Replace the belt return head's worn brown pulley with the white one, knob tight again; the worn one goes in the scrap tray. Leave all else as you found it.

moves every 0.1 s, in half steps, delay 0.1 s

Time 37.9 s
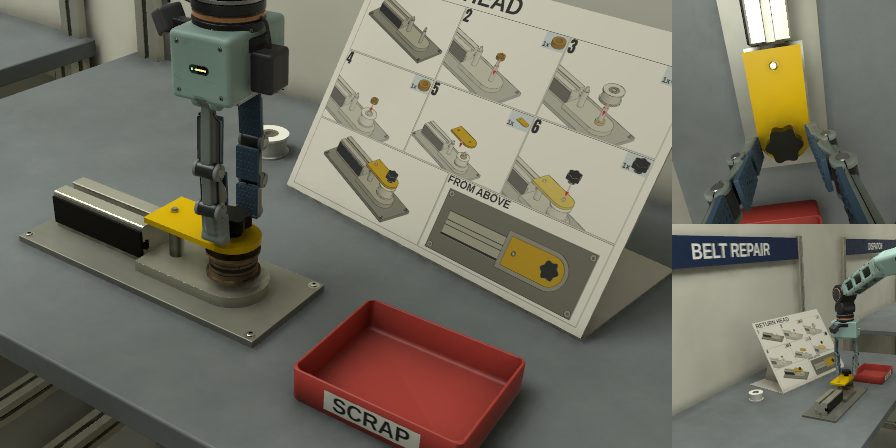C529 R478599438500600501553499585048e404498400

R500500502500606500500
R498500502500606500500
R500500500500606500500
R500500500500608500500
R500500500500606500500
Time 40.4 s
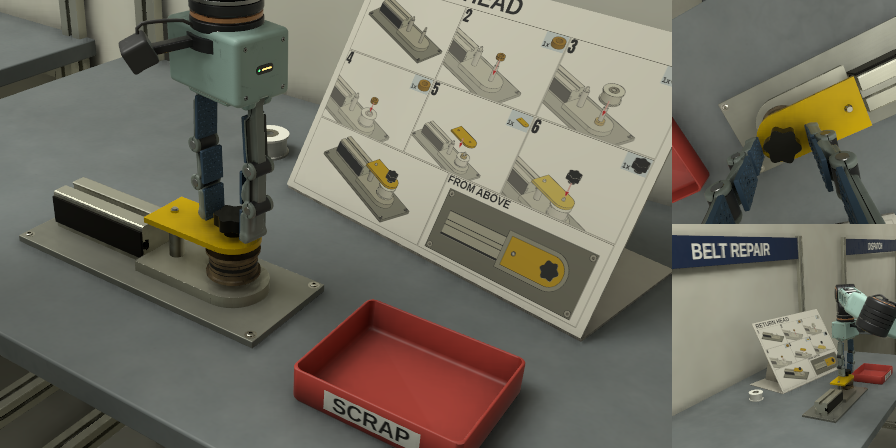C529 R478600438501600502432499573048e391536433

R500500500
R500500500500500500460
R500500500500500500460
R500500500500500500460
R500500500500500500461
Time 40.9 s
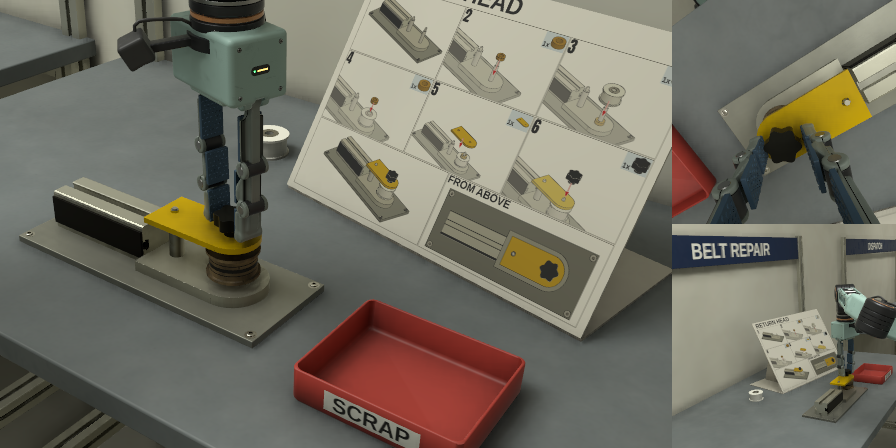C529 R479600438501600501435500576036e391537433

hold
hold
R498500502502492500500
R498500500500452500500
R498500500500412500500
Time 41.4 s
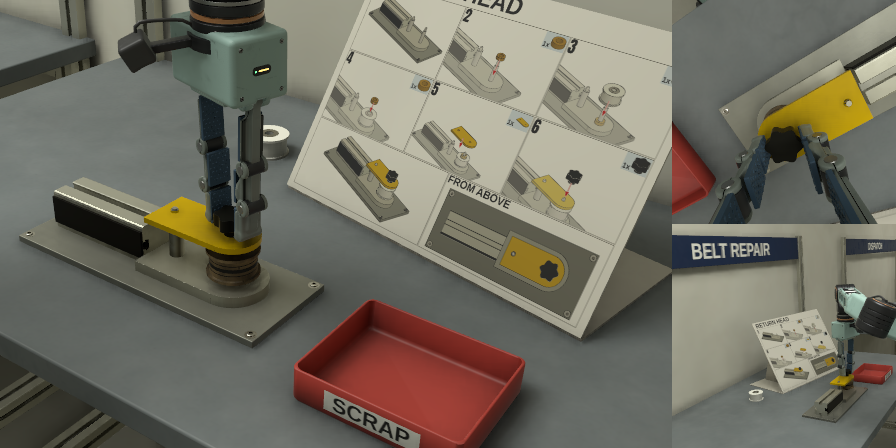C529 R479600438501600501430500571034e391537433

R498500500500394500500
R500500500500388500500
R500500500500388500500e506460477
R500500500500388500500
R500500500500390500500
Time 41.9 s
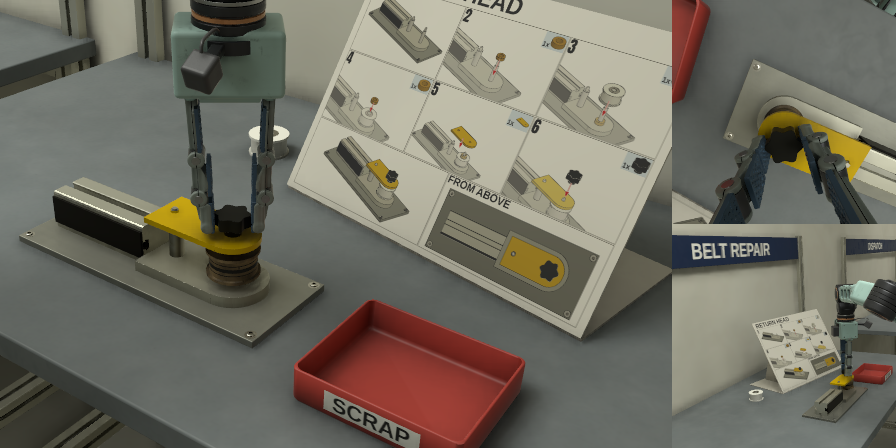C529 R478600438500600502402500479034e391526427

R500502500500390500500
R500502500500392500500
R500502498500390500500e511462470
R500502498500390500500
R500502498500390500500
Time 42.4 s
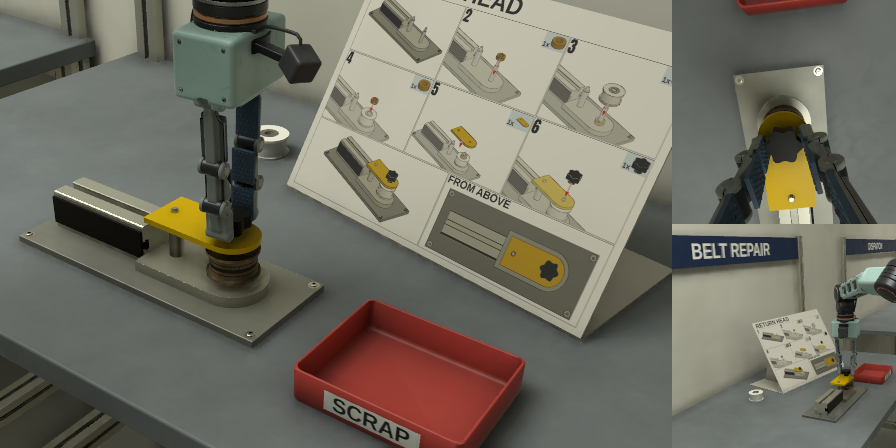C529 R478599438499600502468501405034e395514419

R500502498500390498500
R500502498500390498500
R500502498500388500500
R502504498498390500500
R502504498500390500500
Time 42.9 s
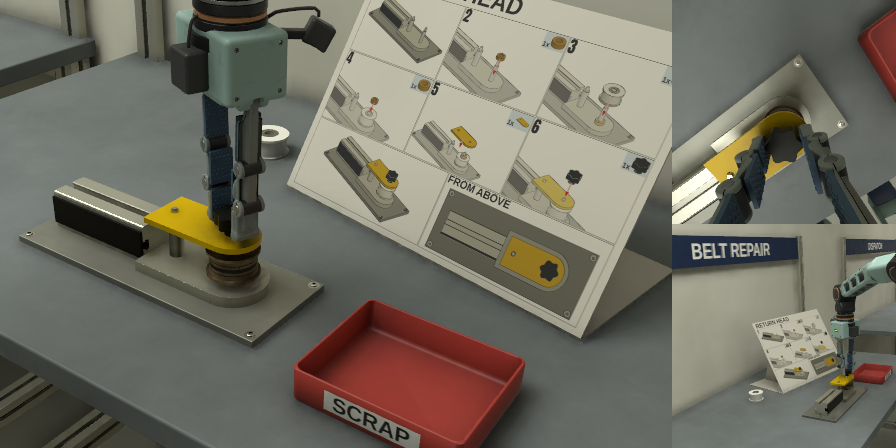C529 R478599438499600501566501425034e400504409

R502504498500392500500
R500504498498390500500
R500504498500390500500
R500504498500390500500e514488480
R500502498500390500500e503496492
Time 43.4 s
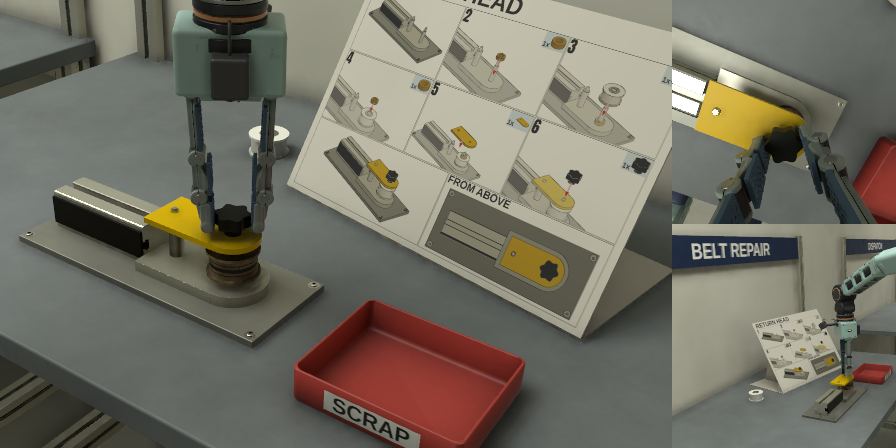C529 R478599438500600501598500519034e406498400

R500502500500390500500e501498496
R500502500500392500500e500498498
R500502500500392500500e498498500
R500502498500390500500
R500502498500390500500
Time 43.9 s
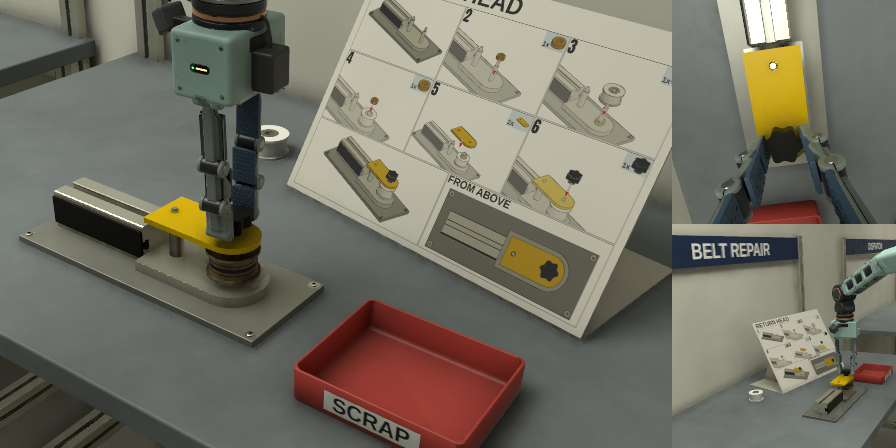C529 R478599438500600501534499594034e407497398

R500502498500398500500
R500502500500436500500
hold
hold
hold
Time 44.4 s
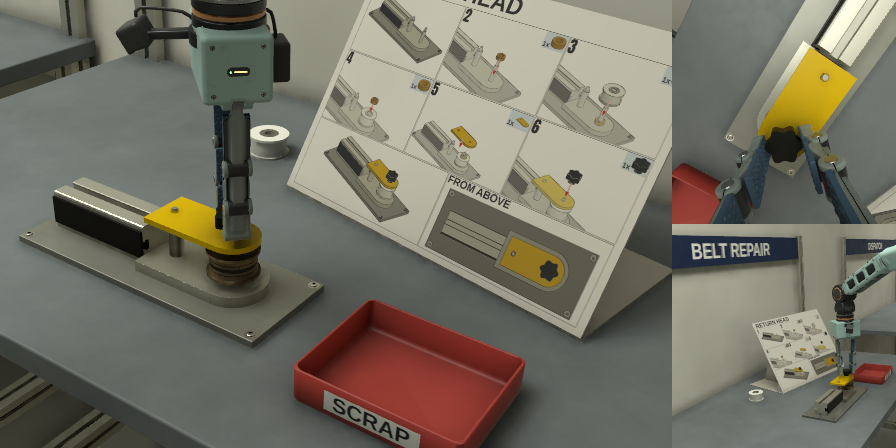C529 R478599438500600501475499597034e410495394

R500502498500500500514
hold
hold
hold
R500500500500526500500
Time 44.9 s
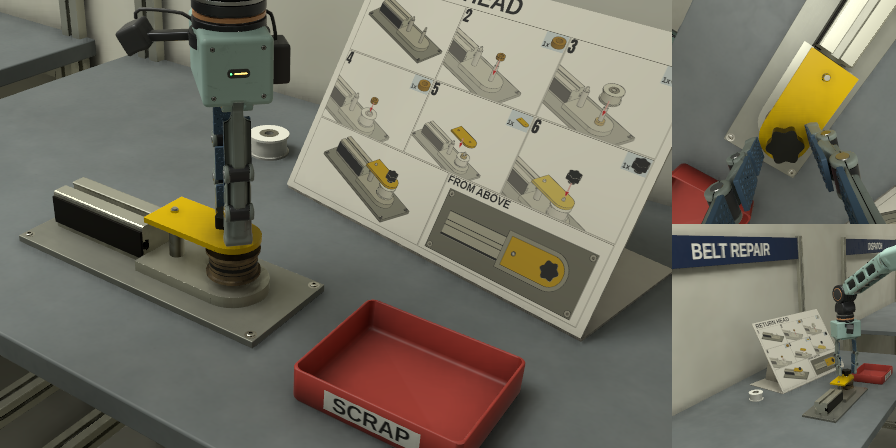C529 R478599438500600501475499597048e410495394

R500500500500570500500
R498500502500600500500
R498500502500606500500
R500500500500608500500
R500500500500608500500e478520531
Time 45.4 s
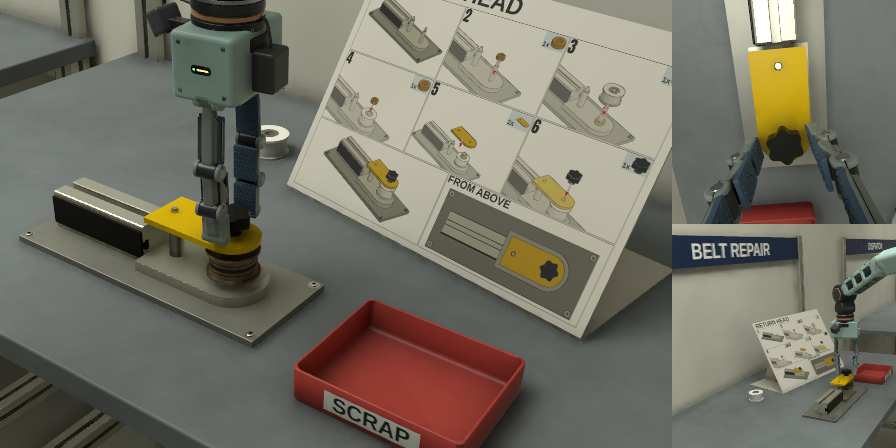C529 R478599438500600501548499588048e405497399

R500500500500610500500
R500500500500610500500
R500500502500608500500
R500500502500608500500
R500500500500610500500
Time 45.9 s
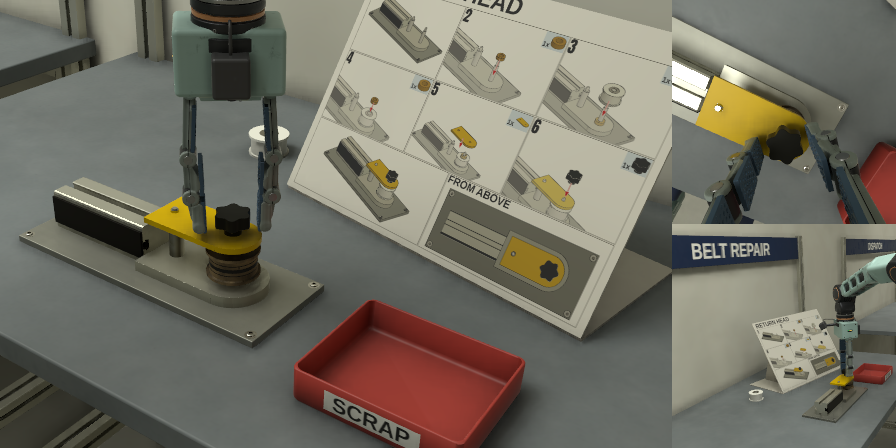C529 R478599438500600501600500504048e399504409

R500500500500610500500
R500500500500610500500
R498500500500610502500
R498500500502608502500
R500500500502608500500
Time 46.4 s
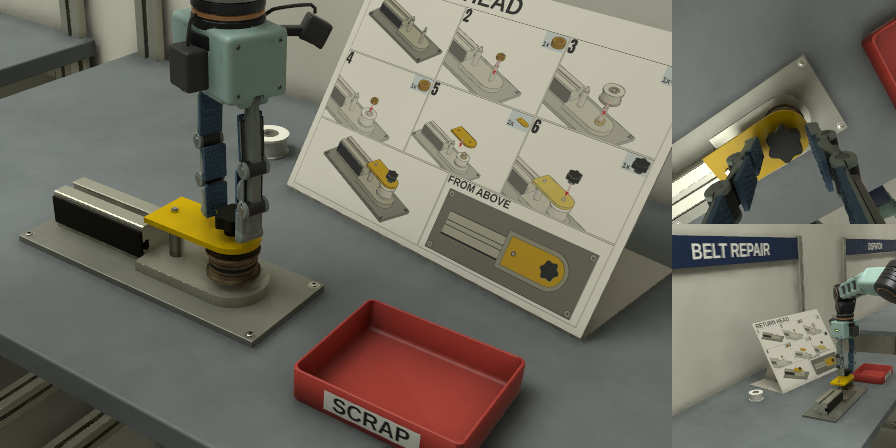C529 R478599438499600501554501416048e394514419

R500500500500608500500
R500500502500610500500e492548533
R500500502500608500500
R500502500500610502500
R500502498502608502500
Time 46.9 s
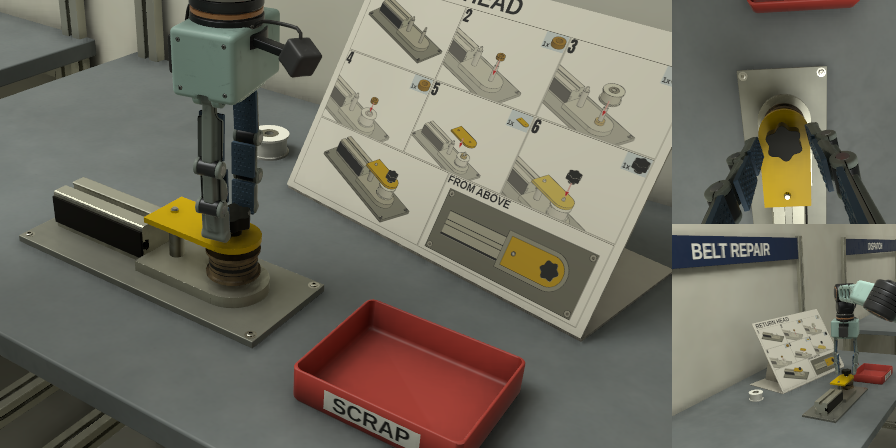C529 R478599438500600501456501410048e391526427

R502500500502610500500e498544524
R500500500500608500500
R500502500500608500500e500528514
R500502500500608500500e499508504
R500500500500608500500e500500500
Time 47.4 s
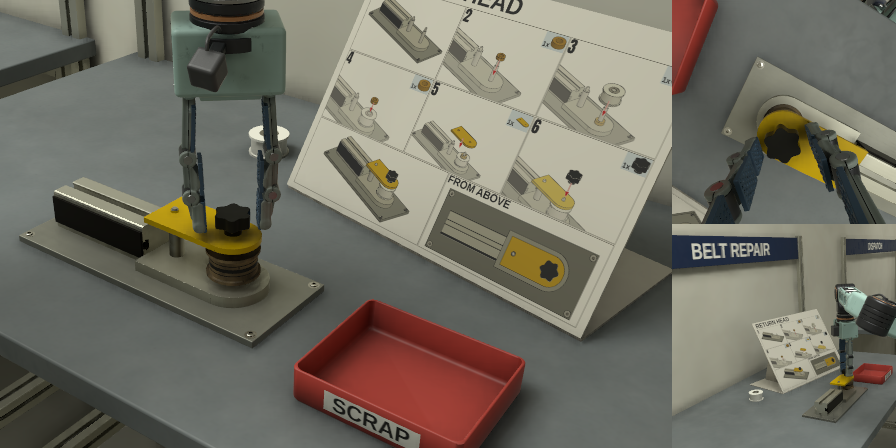C529 R478599438500600502400501492048e391536432

R500502498502608502500e502500500
R500502498502608500500e502500500
R500500498500584500500e499492496
R500500500500542500500
hold
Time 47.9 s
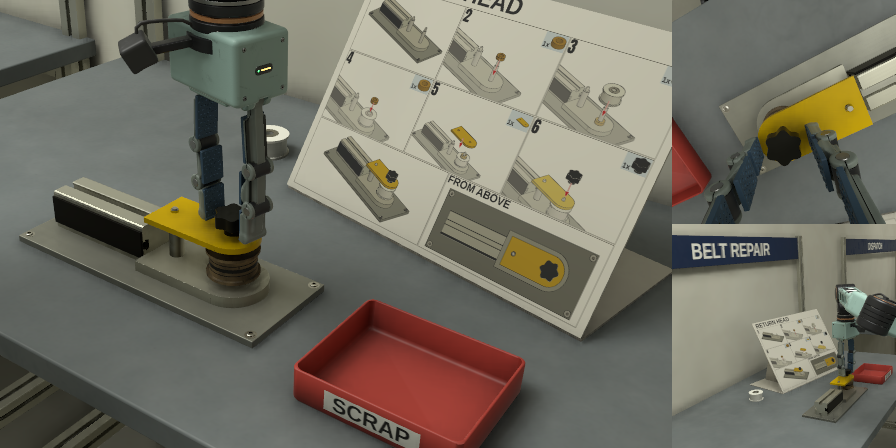C529 R478600437500600502431499573048e391536432

hold
R500500500500498500460
R500500500500500500460
R500500500500500500460
R500500500500500500464
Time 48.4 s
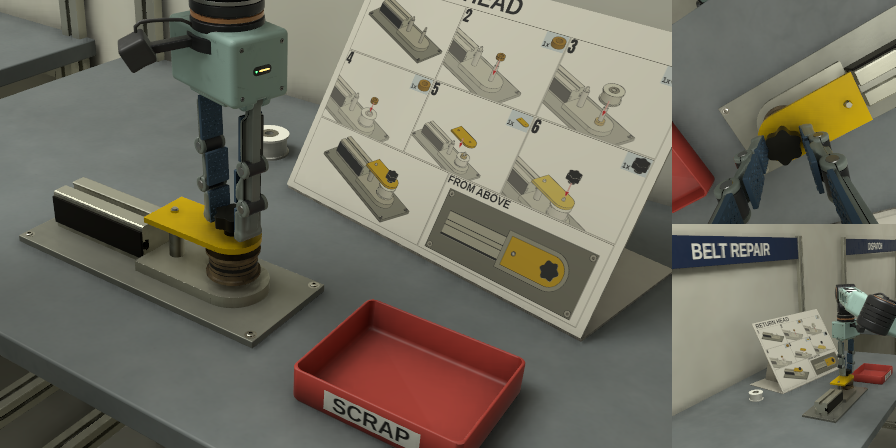C529 R478600437500600502432499574035e391535432

hold
hold
R500500500500474500500
R500500500500430500500
R500500500498400500500
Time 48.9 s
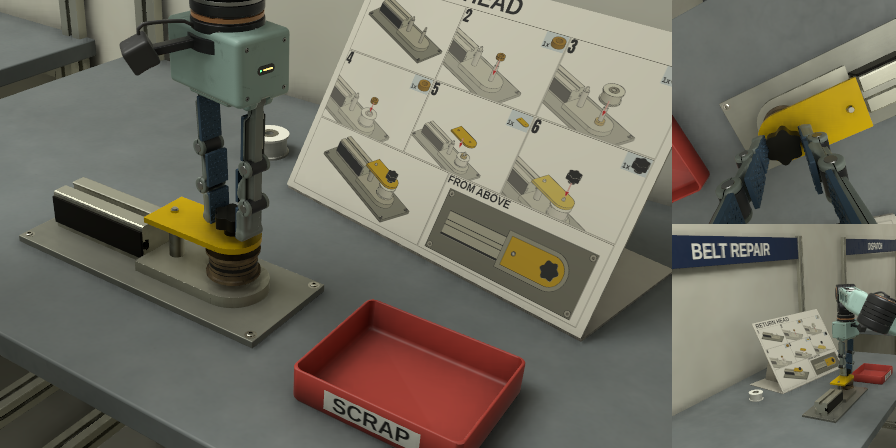C529 R478600437500600502422499563034e391534432

R500500500498392500500
R500500500500392500500e502460476
R500500500500392500500
R500500500500390498500
R500500500500388498500
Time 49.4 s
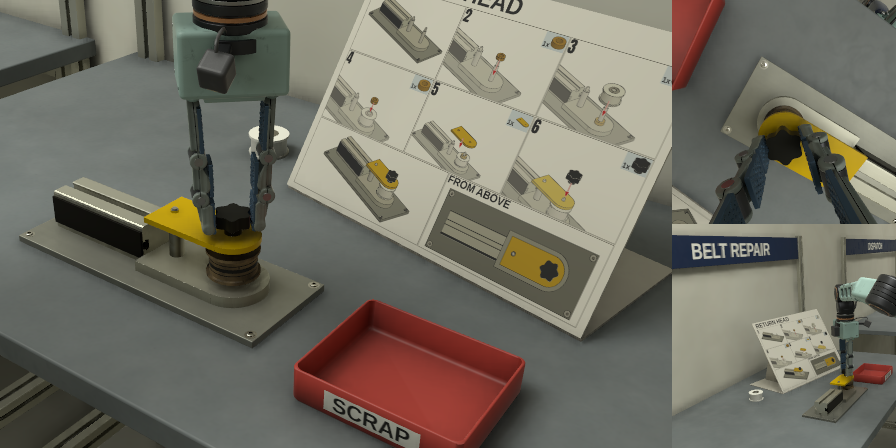C529 R478600438500600501406500467034e392523425

R500500500500388500500e509460469
R500502498500390500500
R500502498500390500500
R500502498500390500500
R500502498500390500500
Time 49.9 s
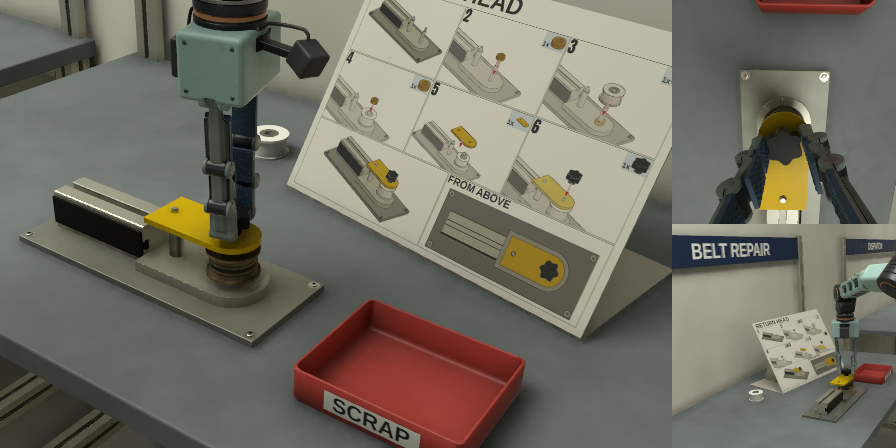C529 R478599438500600501482501402034e395512416

R500502498500390500500
R500502498500390500500
R501502496500392500500
R501502496500392500500
R501502496500390500500
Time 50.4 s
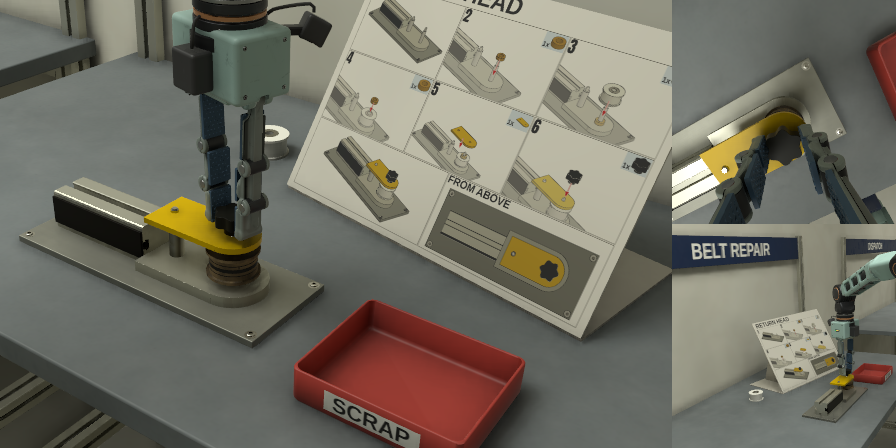C529 R478599438500600501575501434034e401502406

R501502496500390500500
R501502496500392500500
R501502496498392500500e513490484
R501502496498390500500e503498496
R501502496500390500500e500500500
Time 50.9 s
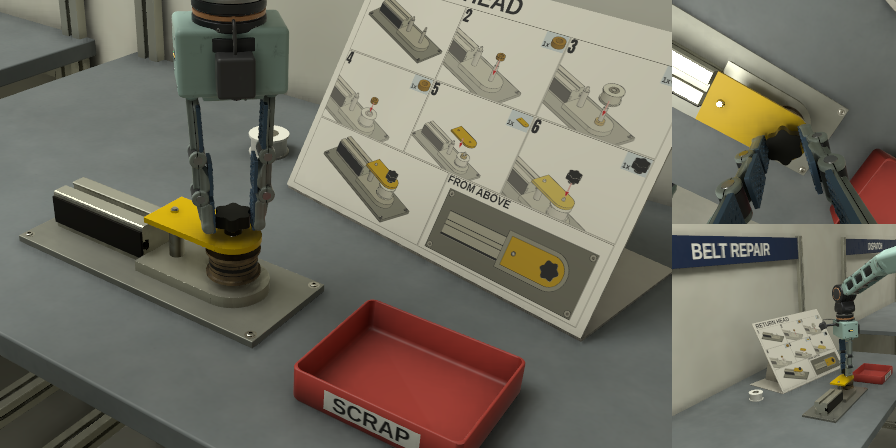C529 R478599438500600501595500532034e406497398

R501502496500392500500e500500498
R500502498498390500500e500500498
R500502498498390500500
R500502498500392500500
R500502498500392500500e513490484
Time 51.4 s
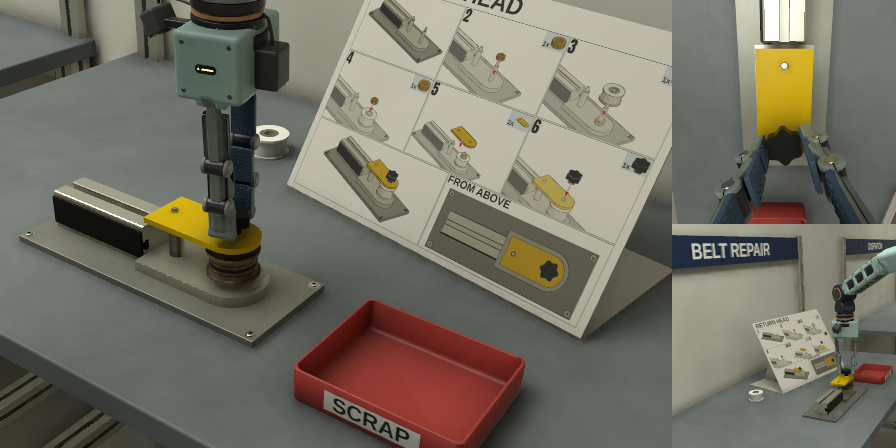C529 R478599438500600501520499598034e407496396

R500500498500416500500e501498496
R500500498500458500500
hold
hold
R500500498500502500514
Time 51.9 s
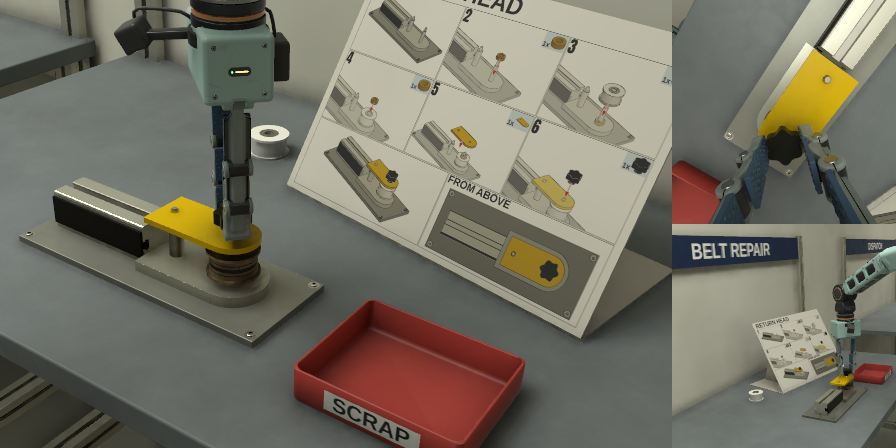C529 R478599438500600502471499596034e409495394

hold
R500500500
hold
R500500502500508500500
R500500500500546500500
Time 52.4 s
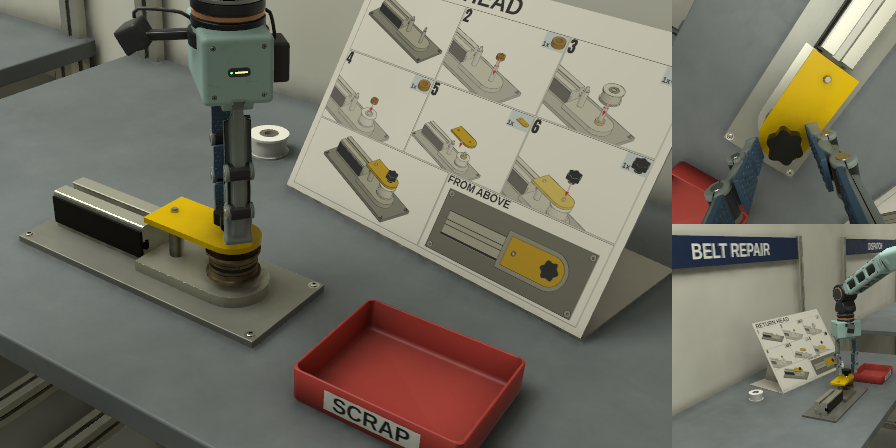C529 R478599438500600502473499596048e409495394

R500500500500588500500
R498500500500606500500
R500500500500608500500
R500500500500610500500e478520533
R500500502500610500500
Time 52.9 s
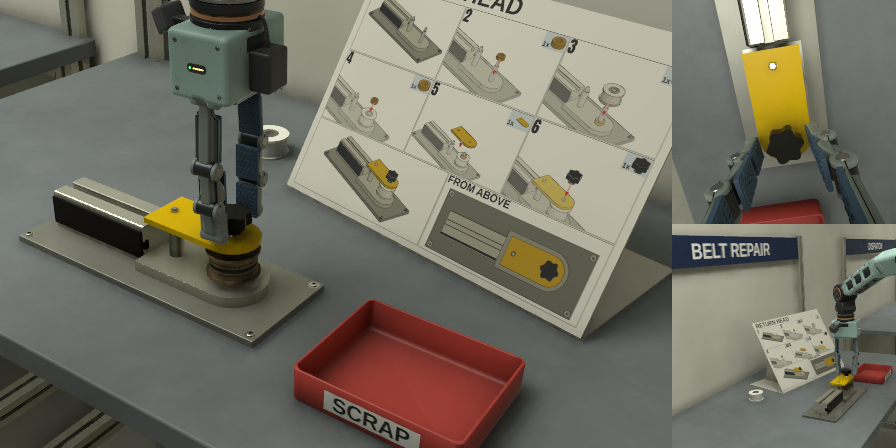C529 R478599438500600501555499584048e403499401

R500500500500610500500
R498500500500610502500
R498500500500610502500
R500500500500610500500
R500500502500608500500
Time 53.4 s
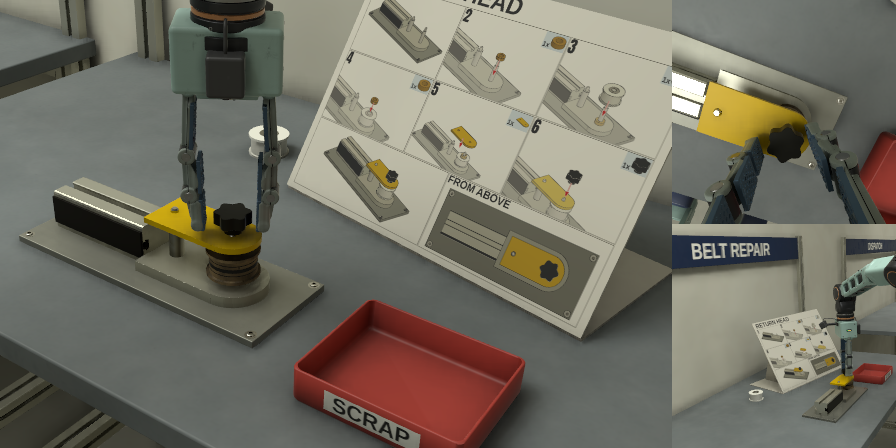C529 R478599438500600501600500494048e397506411

R500500500500608500500
R500500500500610500500
R500500502500612502500
R500500500502610502500e492546535
R500500500500608500500
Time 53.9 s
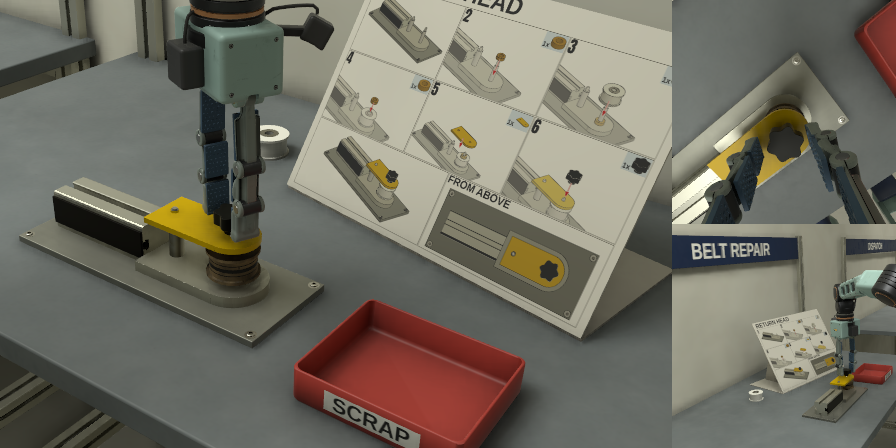C529 R478599438499600501546501411048e393517421

R500500500500610500500
R500500500500610500500
R500502498500610500500
R500502500502610500500e499544526
R500502500502610500500
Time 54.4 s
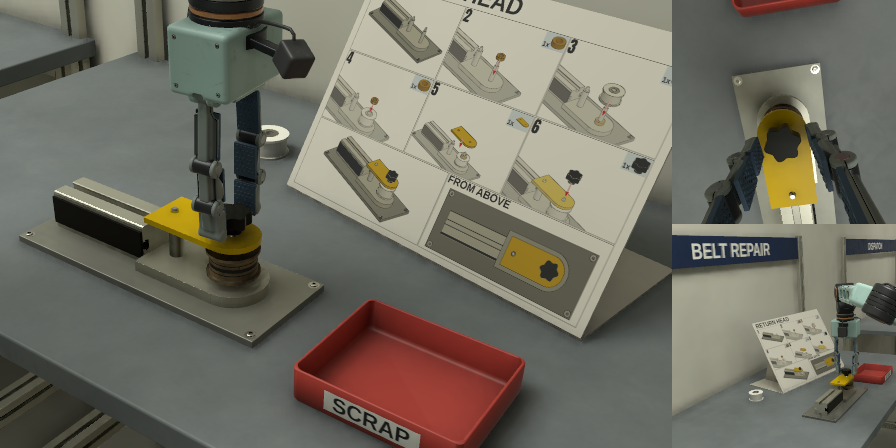C529 R478599438500600501446501416048e391528428

R500500500500608502500
R500500500500610502500e503514507
R502502500500612500500
R500500500502610500500e498500500
R500500500502608500500e500500500
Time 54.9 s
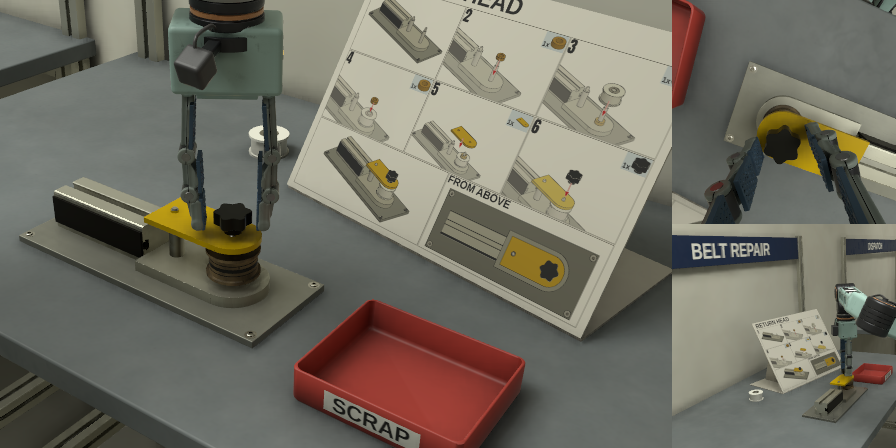C529 R478599438500600501400500504048e391536433

R500500498500610500500e498494498
R500502500500602500500
R500500500500564500500
R500500500500524500500
hold
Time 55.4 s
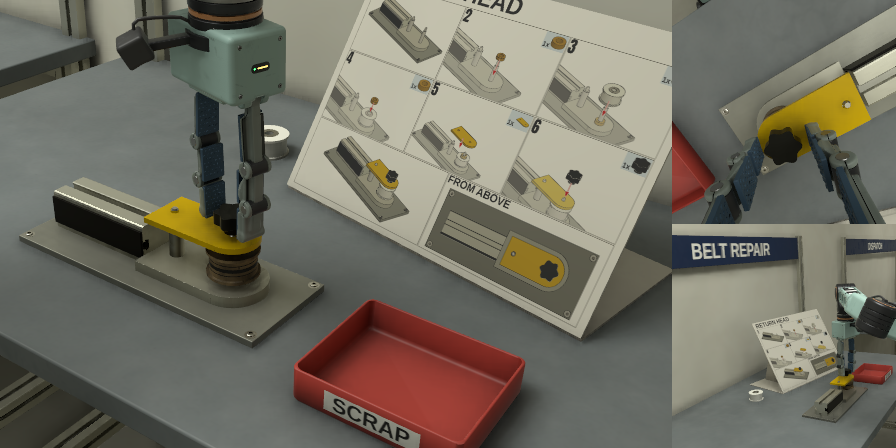C529 R478599438501600501434499575048e391537433

R500502500500498500460
R500502500500498500460
R500500500500500500460
R500498500500500500465
hold
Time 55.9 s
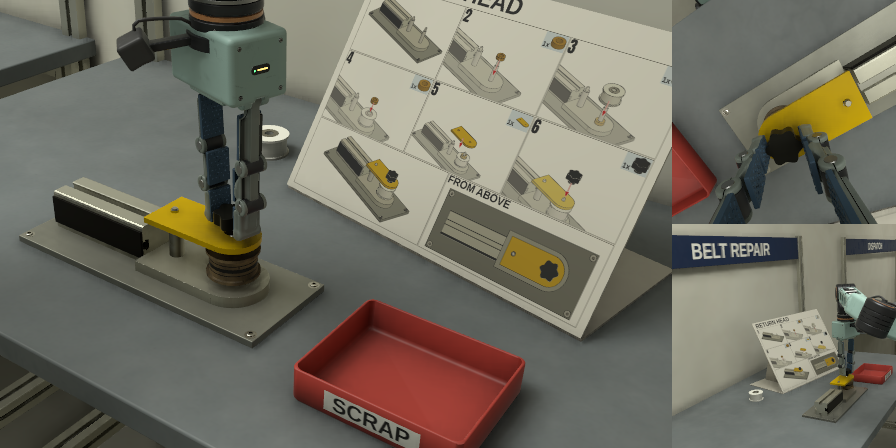C529 R478599437501600502434499575034e391537433

hold
R498498500500492500500
R498498500500454500500
R500500500500412500500
R500500500500392500500
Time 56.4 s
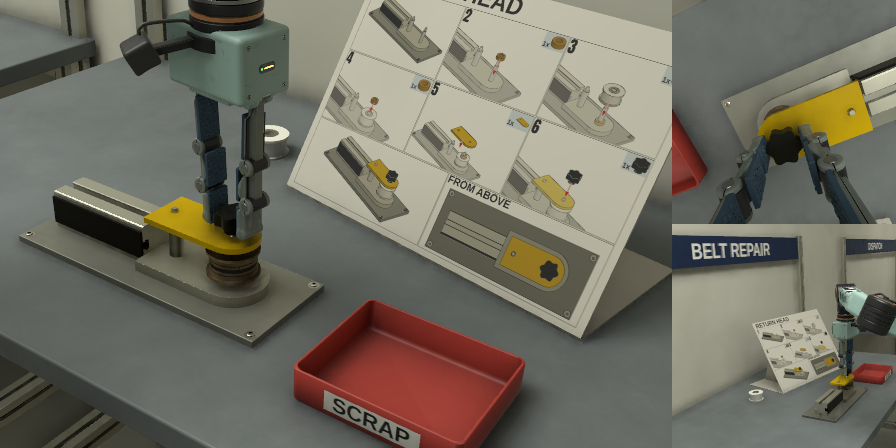C529 R478599437501600502418499557034e391535432

R500500500498390500500e502460478
R498500500498390500500
R498500500500390500500e504460474
R498500500500390500500
R498500500500390500500
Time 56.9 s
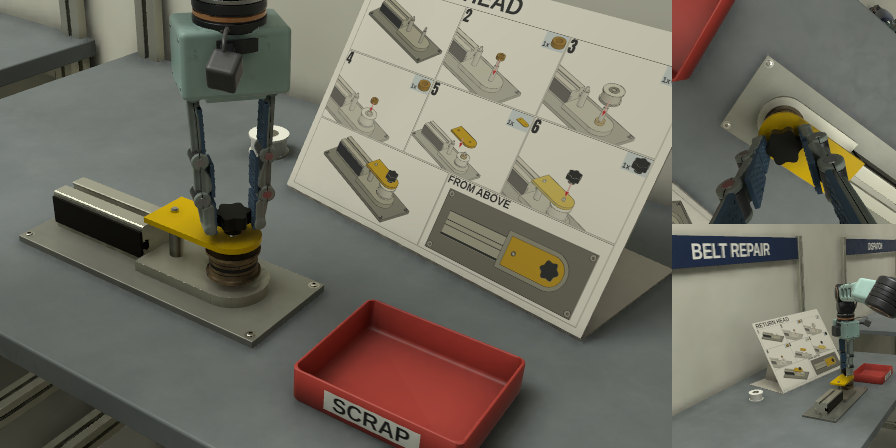C529 R478599438500600502409500459034e392524426

R498500498500388500500
R498500498500390500500e511460470
R498502498500390500500
R498502498500390500500
R498502498500390500500
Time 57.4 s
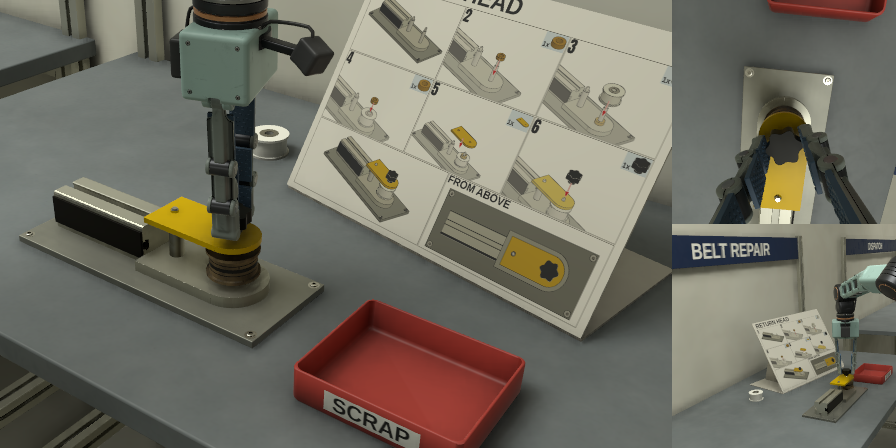C529 R478599438500600501489501401034e395513417

R498502498500390500500
R499502496500390500500
R499502496500390500500
R499502496498392500500
R499502496498390500500
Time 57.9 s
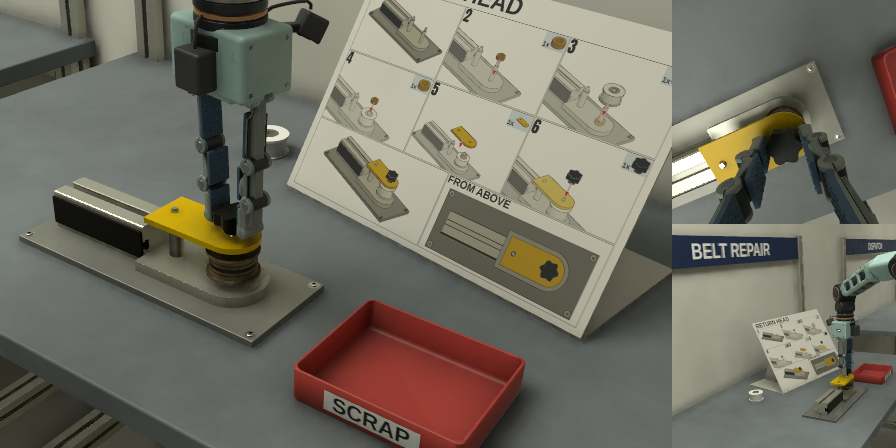C529 R478599438500600501580501440034e401502407

R499502496498390500500
R499502496498390500500
R501502496498390500500
R501502496500392500500e507492485
R501502496500390500500e499498496
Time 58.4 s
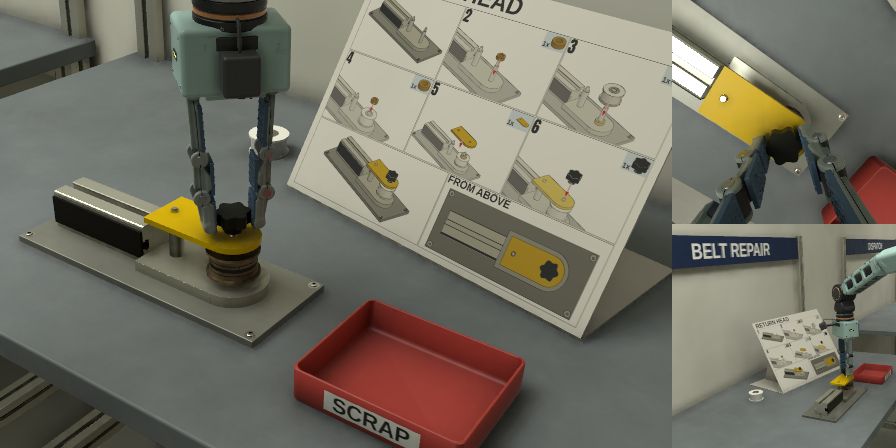C529 R478599438500600501592500539034e407497398

R501502496498390498500e496500501
R501502496500390498500e496500499
R501500496500390500500
R501500496500390500500
R500500498500398500500
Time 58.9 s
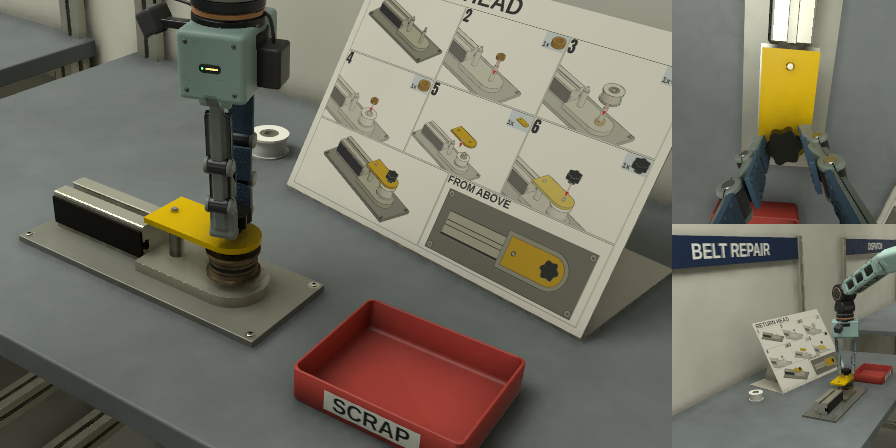C529 R478599438500600501512499599034e407496397

R500500498500438500500
R500500498500478500500
hold
hold
R500500498500500500514
hold
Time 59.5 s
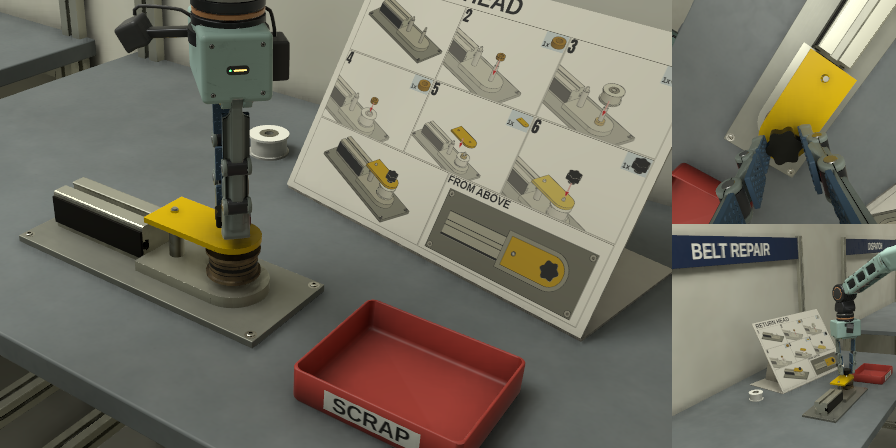C529 R478598438500600501474499597034e409494394

hold
hold
hold
hold
R500500500500524500500
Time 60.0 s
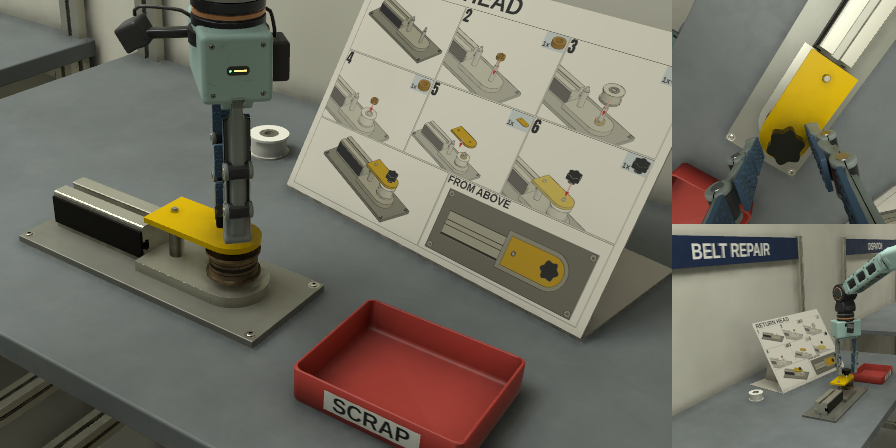C529 R478598438500600501474499597048e409494394

R500500500500568500500
R498502502500600500500
R498500502500608500500
R500500500500610500500
R500500500500610500500
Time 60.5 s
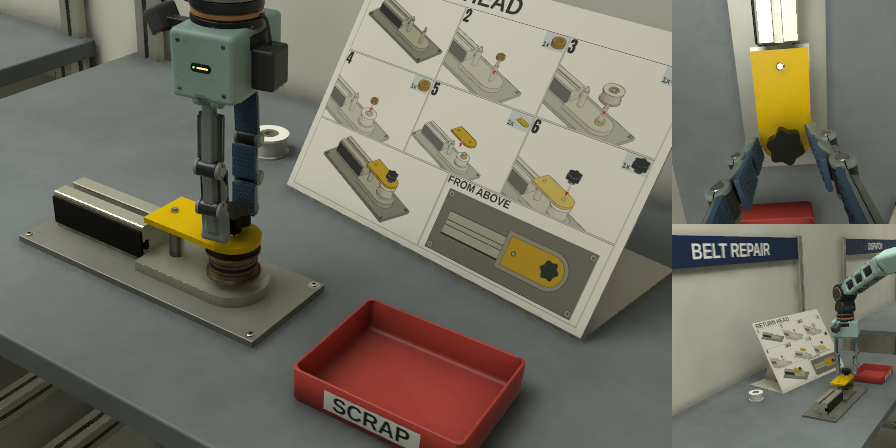C529 R478598438500600501547499588048e405497399

R500500500500608500500
R500500500500610500500
R500500500500608500500
R500500500500610500500
R500500500500608500500
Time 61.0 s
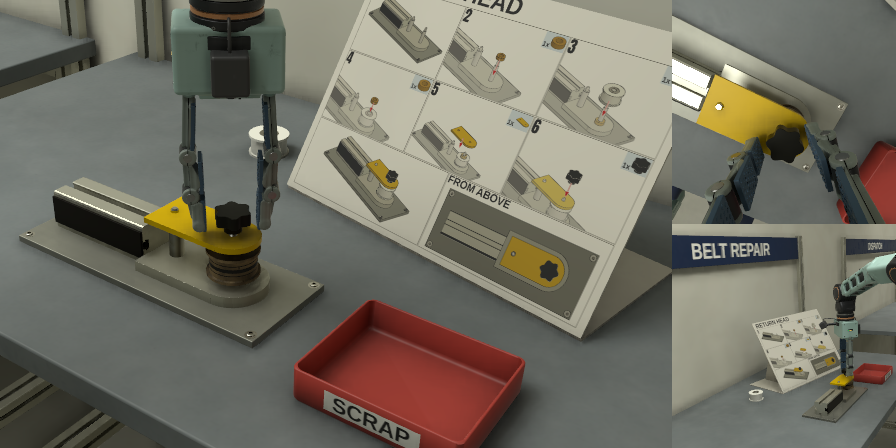C529 R478599438500600501600500504048e398505409

R500500500500608502500
R500500502500608502500
R500500500500610500500
R498500500500610500500
R500500500500610500500
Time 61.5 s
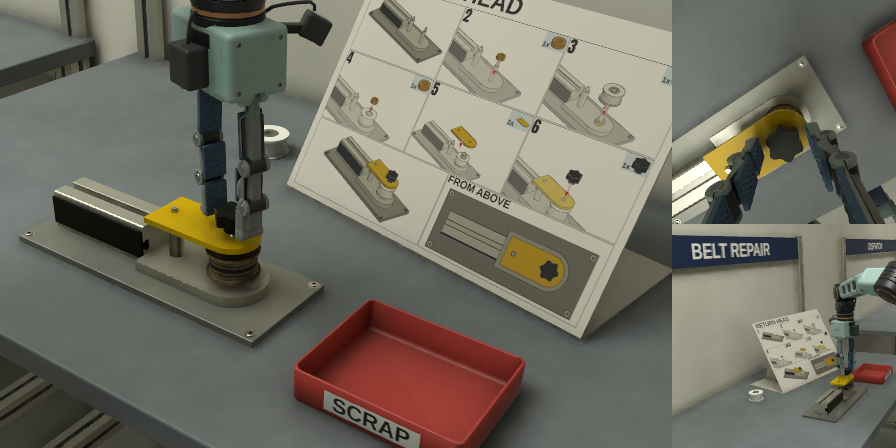C529 R478599438500600501555501417048e393515419

R500500500500610500500
R500500500502610500500
R500500500502608500500e495544530
R500502500500610500500
R500502500500610502500
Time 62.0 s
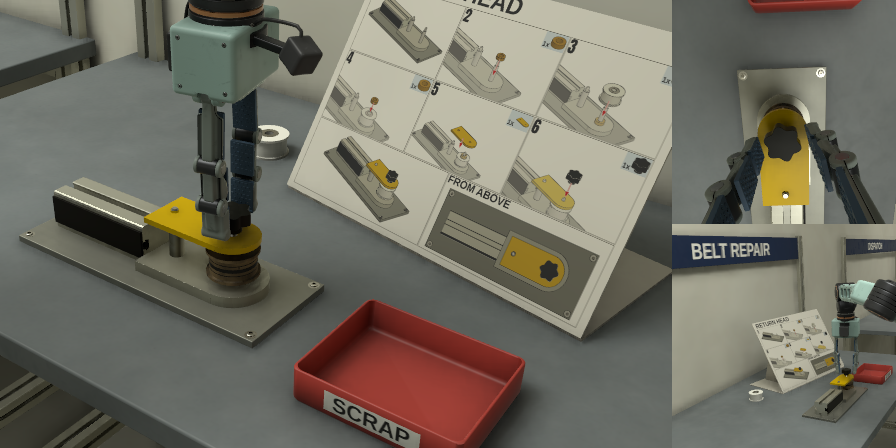C529 R478599438500600502456501410048e391526427

R500500500502608502500e502540521
R502500500502608500500
R500502500500608500500e499518508
R500502498500608502500
R500500498500610500500e500498500
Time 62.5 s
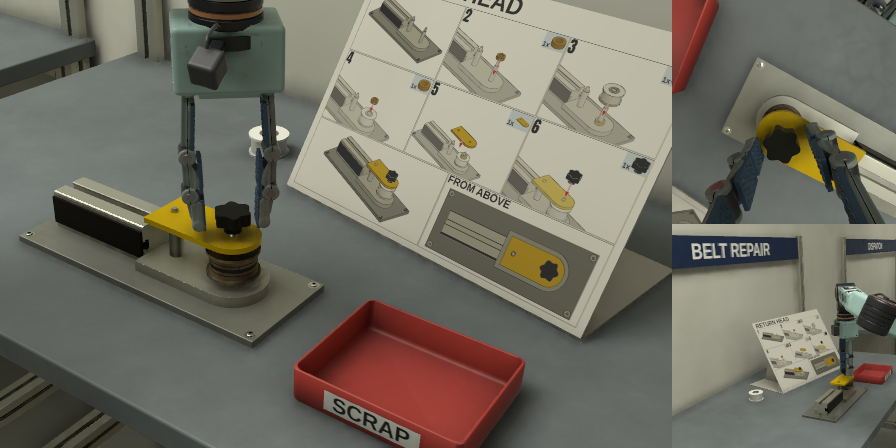C529 R478599438500600502400500491048e391536432

R500500500500610500500
R500500500500608500500e498496498
R502502500500586500500e501492496
R500500500500540500500
R500500500500510500500
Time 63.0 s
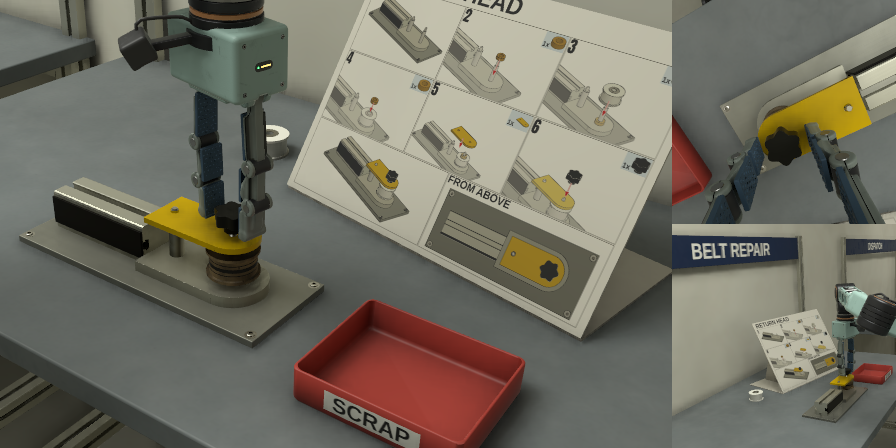C529 R478599437500600501431499572048e391535432

hold
R500500500500500500460
R500500500500500500460
R500500500500498500460
R500500500500498500460
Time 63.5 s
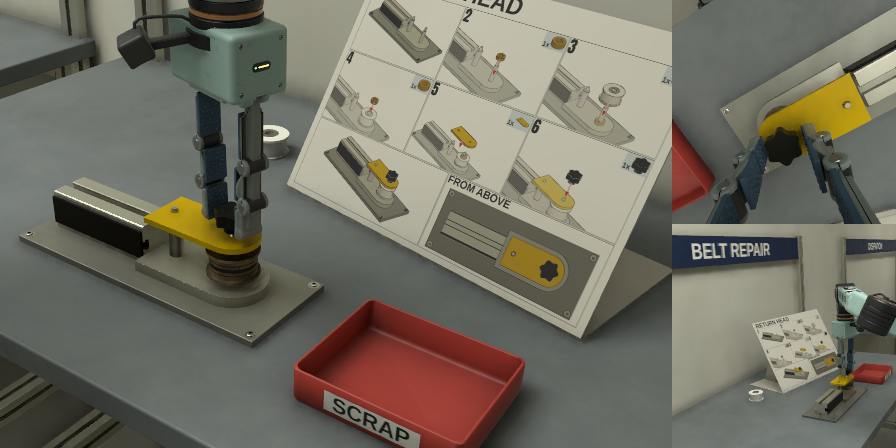C529 R478599437500600501432500573035e391536432

hold
hold
R498500500500478500500
R498500500500436500500
R500500500500408500500
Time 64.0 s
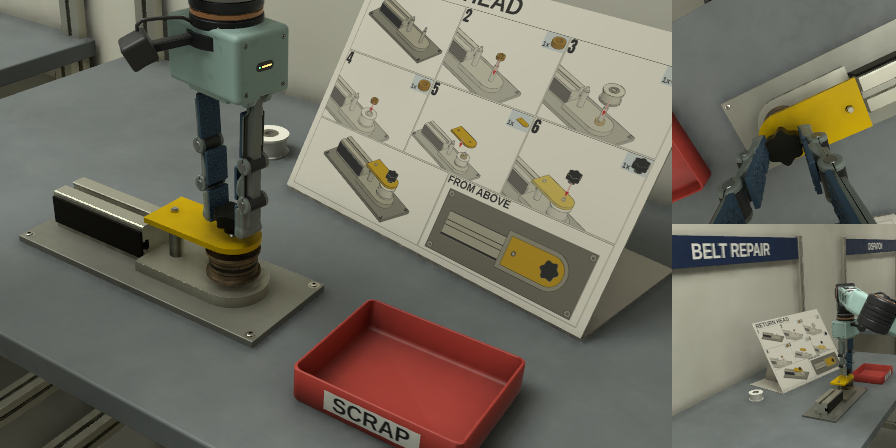C529 R478599437501600501423500563033e391535432

R498500500500400500500e501462480
R498500500500396500500
R498500500500398500500
R498500500500398500500e504462474
R498500500500398500500
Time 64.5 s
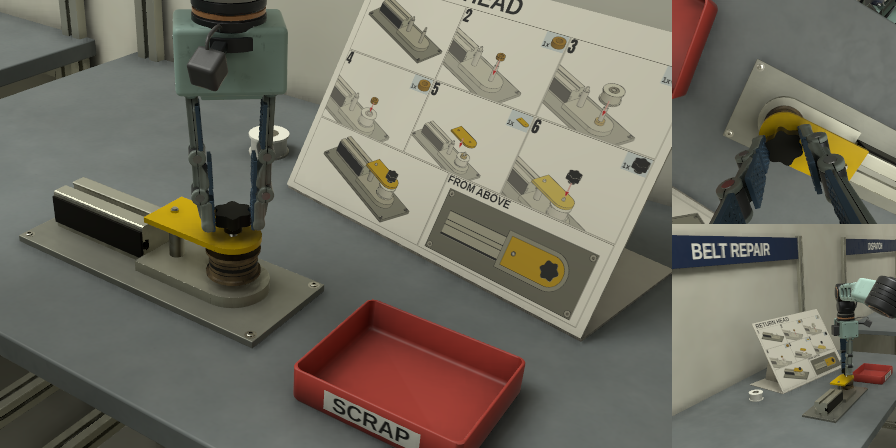C529 R478599437500600502403500475033e392524426

R498500500500398500500
R496502499500398500500
R496502499500398500500
R496502499500398500500e511466470
R496502497500396500500
